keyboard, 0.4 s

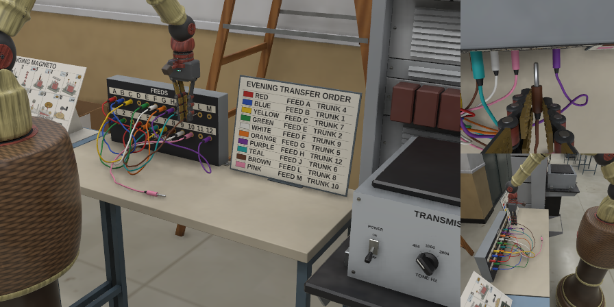R -144 613 1905, 2 100 1, 84 -1 -53, 12. Base. Camera 803, 0 36 93, 100 1 0

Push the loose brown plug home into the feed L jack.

> d1 f5 w3 x12
